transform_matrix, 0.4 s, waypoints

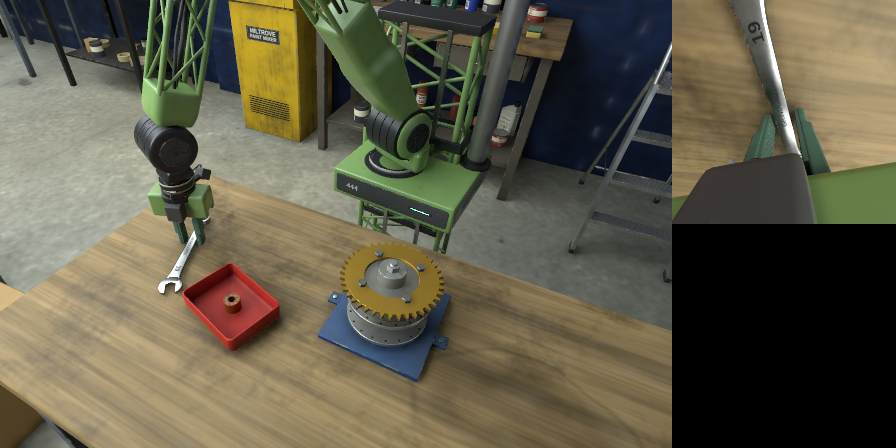R 623 -206 -2, 0 0 -100, 46 -89 0, 27. Camera 1029 404 617, -65 -40 -64, -54 84 1
matrix: 0.885 0.465 0.001 0.623 0.465 -0.885 0.001 -0.206 0.001 0.000 -1.000 -0.002; gripper: 0.027

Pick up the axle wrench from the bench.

matrix: 0.886 0.465 0.001 0.623 0.465 -0.886 0.002 -0.206 0.002 -0.001 -1.000 -0.002; gripper: 0.000
